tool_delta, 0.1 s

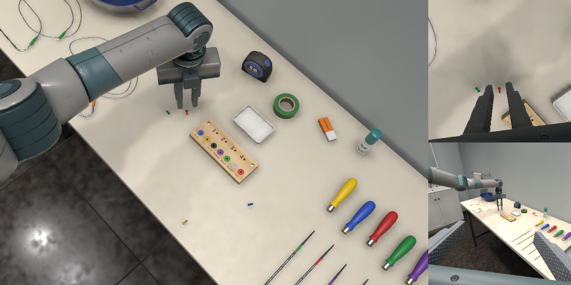R 150 533 -352, -17 27 95, 97 21 11, 128. L -5 898 506, 0 100 -3, 98 1 20, 24. Camera 934, 6 91 41, 100 -7 0

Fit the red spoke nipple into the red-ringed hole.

R500500500500500500500 L501499503500500505500
